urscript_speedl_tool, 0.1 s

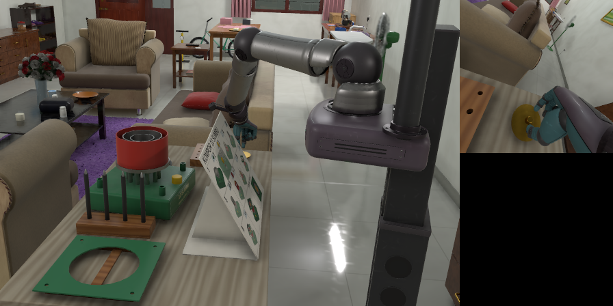R 63 624 1765, 0 100 0, 42 1 91, 18, tips 15 23 124, 15 70 125, 6 43 75, -10 40 66, -21 39 59. Base. Camera 666, 1 35 94, 100 -3 0

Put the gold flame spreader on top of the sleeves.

speedl(in_tool([0.000, -0.010, 0.041, 0.00, 0.00, 0.00]), a=5)
rq_move(219)
set_thumb([-0.001, 0.051, 0.000])
set_index([0.000, -0.053, 0.000])
set_middle([0.000, 0.000, 0.000])
set_ring([0.000, 0.000, 0.000])
set_little([0.000, 0.000, 0.000])
set_base([0.000, 0.000, 0.00])
